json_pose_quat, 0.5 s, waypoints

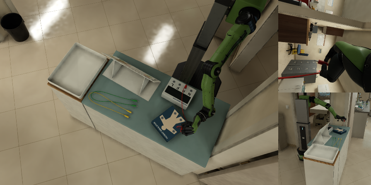R -8 -828 1046, -81 -50 -29, 37 -84 40, 1, tips 19 34 106, 18 57 108, 6 44 65, -10 42 57. Base. Camera -117 -1302 2526, -15 36 -92, 90 44 3
{"arm": {"position": [-0.008, -0.828, 1.046], "rotation": [0.282, 0.803, 0.047, -0.523], "gripper": 0.001, "thumb": [0.019, 0.034, 0.106], "index": [0.018, 0.057, 0.108], "middle": [0.006, 0.044, 0.065], "ring": [-0.010, 0.042, 0.057]}, "base": [0.000, 0.000, 0.000]}

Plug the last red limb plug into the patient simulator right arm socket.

{"arm": {"position": [-0.008, -0.828, 0.954], "rotation": [0.286, 0.800, 0.046, -0.525], "gripper": 0.000, "thumb": [0.019, 0.038, 0.104], "index": [0.019, 0.053, 0.106]}}
